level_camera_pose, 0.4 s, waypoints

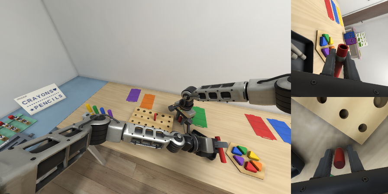R 212 496 364, 0 100 0, -48 0 88, 32. L 314 410 181, 98 21 5, 20 -83 -53, 17. Base. Head 5 40. Camera 514, 0 65 76, 100 0 0
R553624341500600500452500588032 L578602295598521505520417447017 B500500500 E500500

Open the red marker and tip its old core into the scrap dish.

R553618341500600500452500588032 L578602295598521504521402494000
